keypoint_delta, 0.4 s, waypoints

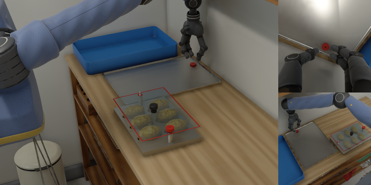R 205 892 2021, 1 100 0, -68 0 74, 35, tips 0 -29 177, 15 28 178, -15 28 178. Base. Camera 958, -3 47 88, 100 6 0

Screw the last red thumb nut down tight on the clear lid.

R496537498503499496496499502t500500500i500500501m500500500 B500500500
